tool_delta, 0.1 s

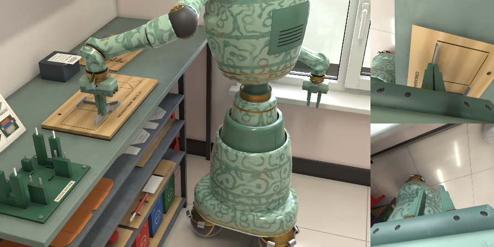R 569 1103 1965, -1 100 0, 92 1 -40, 30. L -284 792 1383, 0 100 3, -94 -1 33, 1. Base. Camera 1652, -1 52 85, 100 2 0

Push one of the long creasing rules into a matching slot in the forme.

R500500500 L499501505501500499499 B500500500
